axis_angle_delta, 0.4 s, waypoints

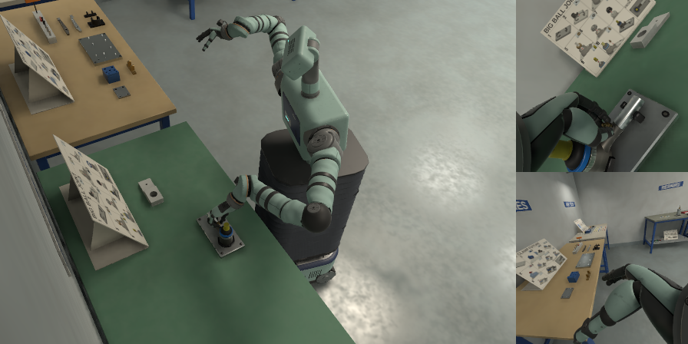R 358 -459 1148, 78 9 -62, 1 -99 -13, 81, tips 13 -10 103, 18 89 104, 3 90 105. L 462 266 878, 1 0 -100, -99 -13 -1, 5, tips 14 -31 103, 19 -50 105, 5 -47 104. Base. Camera 717 1206 2235, -25 -62 -74, -95 30 8

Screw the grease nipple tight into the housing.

right position: 0.0 0.0 0.0; rotation: -0.59 0.79 -0.18 0.1
left position: 0.0 0.0 0.0; rotation: 0.01 0.01 -1.00 15.3; gripper: 0.0; thumb: 0.2 -1.9 -0.8; index: -0.1 1.0 -0.4; middle: 0.0 0.5 -0.3
base: 0.0 0.0 0.0
